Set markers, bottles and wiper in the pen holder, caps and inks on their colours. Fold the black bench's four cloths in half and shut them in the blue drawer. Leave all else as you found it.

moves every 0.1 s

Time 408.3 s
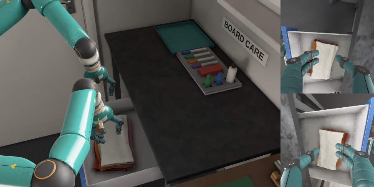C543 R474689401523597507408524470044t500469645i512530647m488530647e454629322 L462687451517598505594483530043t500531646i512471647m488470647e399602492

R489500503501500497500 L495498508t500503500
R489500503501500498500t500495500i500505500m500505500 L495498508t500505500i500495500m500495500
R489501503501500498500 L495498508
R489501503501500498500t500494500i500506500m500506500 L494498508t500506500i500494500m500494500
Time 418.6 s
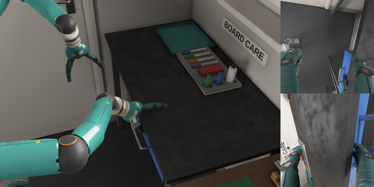C543 R515703432575562524441578481126t500425645i512574647m488574646e456644349 L441680479516599505594483530126t500575645i512426647m488426647e371601514

R503501501
R504501501
hold
Ri500496502m500497502
Ri500495502
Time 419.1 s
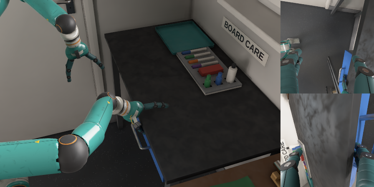C543 R515703432574563524440578481126t500425645i512575646m488575646e456644349 L441680479516599505594483530126t500575645i512426647m488426647e371601514

Rm500496502
hold
R499500500
R496499499i500494502m500495502
R493498497m500496501e501495498
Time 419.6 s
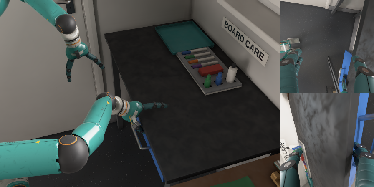C543 R514703432574562524441578481126t500425645i512573647m488573647e456644349 L441680479516599505594483530126t500575645i512426647m488426647e371601514

R489496496e501493495
R487494495499500500500i500501499m500501499
R486493494499500502500i500504499m500503499
R484490491499500505500m500503499
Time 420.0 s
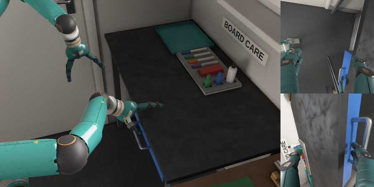C543 R509700430574563524440578481126t500425645i512571648m488572647e456640346 L441680479516599505594483530126t500575645i512426647m488426647e371601514

R482486489498500507500i500503499
R481484488497500507500
R481484487497500508500
R482485484497500509500
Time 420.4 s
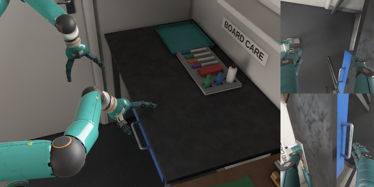C543 R500694425567571522432570478126t500425645i512574647m488573647e457634340 L441680479516599505594483530126t500575645i512426647m488426647e371601514

R481486480496500510500
R480488475496500511500
R481489472496500512500
R481490470496500512500
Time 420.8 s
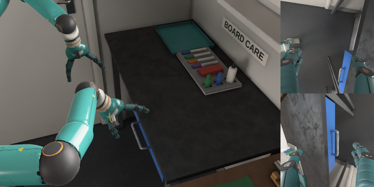C543 R491689414554582518422557475126t500425645i512574647m488573647e455627331 L441680479516599505594483530126t500575645i512426647m488426647e371601514

R481490470496500512500
R480490470496500513500
R480490469495500513500
R481490470495500513500e492489479
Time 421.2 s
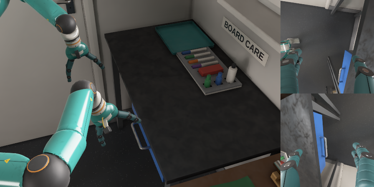C543 R482685400538592512413540472126t500425645i512574647m488573647e453623319 L441680479516599505594483530126t500575645i512426647m488426647e371601514

R481490470496500513500e491489479
R482491472496500511500
R485493476496500510500
R488495481497500508500
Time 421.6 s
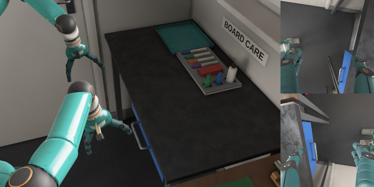C543 R474681388522597507407523470126t500425645i512574647m488573647e449619311 L441680479516599505594483530126t500575645i512426647m488426647e371600514

R492496487498500506500
R496498493
hold
hold
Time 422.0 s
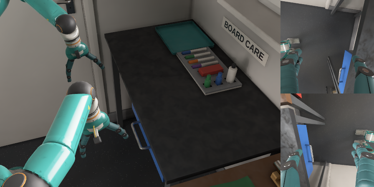C543 R472680384516599505406517469126t500425645i512574647m488573647e448619308 L441680479516599505594483530126t500575645i512426647m488426647e371600514

hold
hold
hold
hold
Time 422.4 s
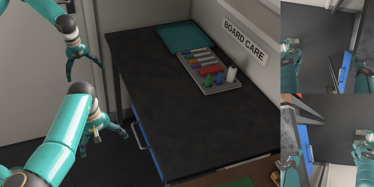C543 R472680384516599505406517470126t500425645i512574647m488573647e448619308 L441680479516599505594483530126t500575645i512426647m488426647e371600514

hold
hold
